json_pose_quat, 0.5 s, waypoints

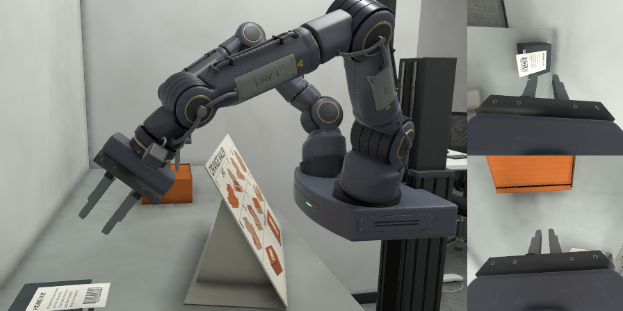R 535 -180 143, 0 0 -100, -100 -4 0, 14. L 646 472 209, 61 -3 -79, 79 -4 61, 30. Base. Camera 532 1102 422, -14 -97 -19, -99 14 1
{"right": {"position": [0.535, -0.180, 0.143], "rotation": [0.002, -0.721, 0.692, 0.001], "gripper": 0.014}, "left": {"position": [0.646, 0.472, 0.209], "rotation": [0.235, 0.687, 0.650, 0.225], "gripper": 0.030}, "base": [0.000, 0.000, 0.000]}

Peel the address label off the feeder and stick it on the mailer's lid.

{"left": {"position": [0.630, 0.474, 0.138], "gripper": 0.023}}
